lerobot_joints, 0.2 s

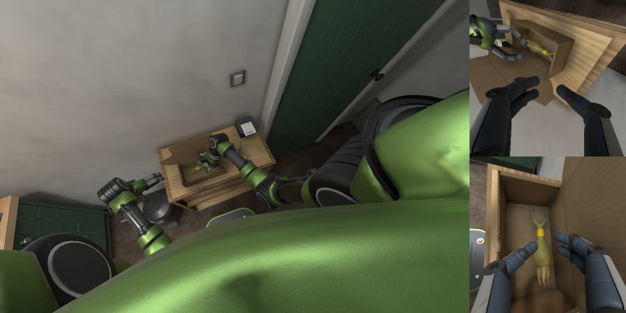R joints -21 7 74 30 -93 1, 478 47 129, 32 54 -78, 92 2 40, 29, tips 0 -24 145, 12 21 147, -12 23 147. L joints 26 -13 111 5 -87 -97, 424 268 219, 37 -60 -71, -11 73 -68, 26, tips 0 22 145, 12 -21 146, -12 -21 146. Torso joints 845. Base. Camera 89 -18 1027, 38 -13 -92, -33 -95 0
{"right_j1.pos": -20.9, "right_j2.pos": 7.2, "right_j3.pos": 74.3, "right_j4.pos": 29.6, "right_j5.pos": -92.8, "right_j6.pos": 0.6, "right_grip.pos": 23, "right_thumb_x.pos": 0.0, "right_thumb_y.pos": -24.3, "right_thumb_z.pos": 145.4, "right_index_x.pos": 11.5, "right_index_y.pos": 21.0, "right_index_z.pos": 146.6, "right_middle_x.pos": -11.5, "right_middle_y.pos": 22.7, "right_middle_z.pos": 146.6, "left_j1.pos": 26.0, "left_j2.pos": -13.0, "left_j3.pos": 111.3, "left_j4.pos": 5.1, "left_j5.pos": -86.8, "left_j6.pos": -96.7, "left_grip.pos": 21, "left_thumb_x.pos": 0.0, "left_thumb_y.pos": 22.1, "left_thumb_z.pos": 145.3, "left_index_x.pos": 11.5, "left_index_y.pos": -20.9, "left_index_z.pos": 146.5, "left_middle_x.pos": -11.5, "left_middle_y.pos": -20.9, "left_middle_z.pos": 146.5, "t1.pos": 845.0, "forward.pos": 0.0, "left.pos": 0.0, "turn_left.pos": 0.0}

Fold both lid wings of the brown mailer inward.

{"right_j1.pos": -19.9, "right_j2.pos": 1.9, "right_j3.pos": 87.1, "right_j4.pos": 20.3, "right_j5.pos": -99.0, "right_j6.pos": -14.5, "right_grip.pos": 19, "right_thumb_x.pos": 0.0, "right_thumb_y.pos": -21.5, "right_thumb_z.pos": 144.9, "right_index_x.pos": 11.5, "right_index_y.pos": 19.4, "right_index_z.pos": 146.1, "right_middle_x.pos": -11.5, "right_middle_y.pos": 20.4, "right_middle_z.pos": 146.1, "left_j1.pos": 23.7, "left_j2.pos": -10.4, "left_j3.pos": 110.5, "left_j4.pos": 5.5, "left_j5.pos": -83.2, "left_j6.pos": -107.6, "left_grip.pos": 21, "left_thumb_x.pos": 0.0, "left_thumb_y.pos": 22.4, "left_thumb_z.pos": 145.3, "left_index_x.pos": 11.5, "left_index_y.pos": -21.2, "left_index_z.pos": 146.3, "left_middle_x.pos": -11.5, "left_middle_y.pos": -21.2, "left_middle_z.pos": 146.3, "t1.pos": 845.0, "forward.pos": 0.0, "left.pos": 0.0, "turn_left.pos": 0.0}
